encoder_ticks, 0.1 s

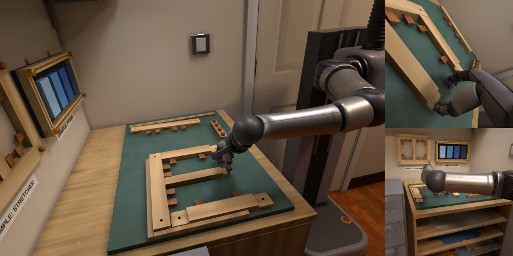R joints 90 19 -85 82 52 -76 79, 193 -592 28, -3 0 -100, -99 -10 3, 43, tips 15 12 105, 20 67 106, 5 68 105, -8 34 56. Torso joints 716. Base. Camera 704 -764 449, -87 14 -46, 19 98 -8
3066,2269,1078,2986,2640,1188,2943,43,15,12,105,20,67,106,5,68,105,-8,34,56,716,0,0,2048

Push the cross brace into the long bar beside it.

3068,2259,1081,3004,2645,1219,2918,30,14,23,103,19,61,105,5,62,104,-8,34,54,716,0,0,2048
